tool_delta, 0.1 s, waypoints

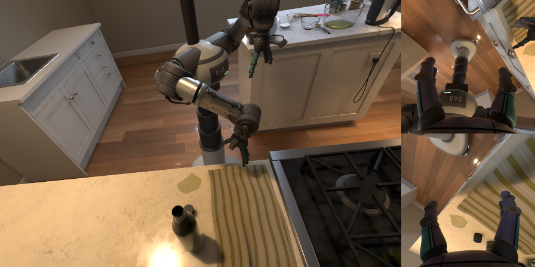R 38 529 425, -23 97 12, 68 25 -69, 83, tips 0 -50 96, 8 49 97, -8 49 97. L 142 321 589, 0 100 0, -69 0 -72, 83, tips 0 50 96, 8 -49 97, -8 -49 97. Camera 1513, -10 70 71, 99 14 0

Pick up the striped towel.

R486531490484511556500i500500500m500500500 L500500500
